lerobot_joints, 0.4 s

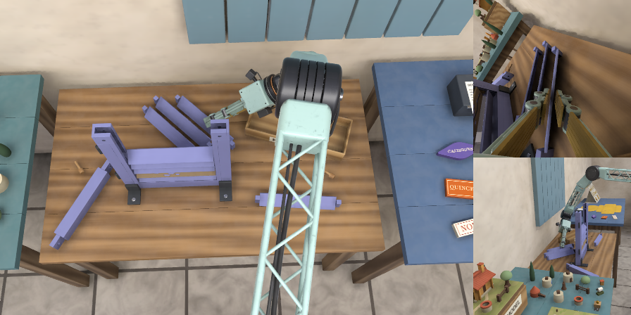R joints 22 80 70 56 66 95, 904 -82 37, 6 79 -61, 40 -58 -71, 16. Torso joints 209. Camera 215 -14 1428, 36 -8 -93, -22 -98 0
{"j1.pos": 22.2, "j2.pos": 79.6, "j3.pos": 70.5, "j4.pos": 55.7, "j5.pos": 65.5, "j6.pos": 95.1, "grip.pos": 9, "t1.pos": 209.2}

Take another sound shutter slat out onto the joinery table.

{"j1.pos": 24.0, "j2.pos": 77.2, "j3.pos": 68.9, "j4.pos": 50.3, "j5.pos": 70.3, "j6.pos": 96.5, "grip.pos": 11, "t1.pos": 209.2}
